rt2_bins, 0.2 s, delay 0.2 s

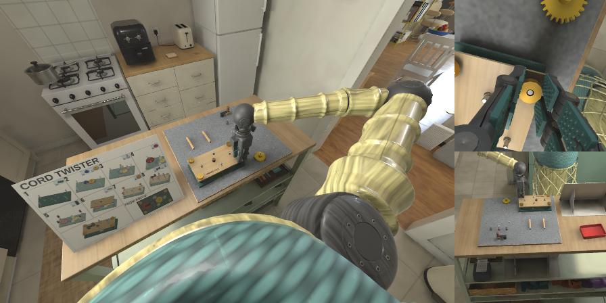R 472 -382 989, 0 0 -100, -99 13 0, 23. Base. Head -36 50. Camera 113 -46 1594, 52 -38 -76, -59 -81 0

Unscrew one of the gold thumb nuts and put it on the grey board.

0 128 128 128 128 128 206 255 128 128 128 128 128
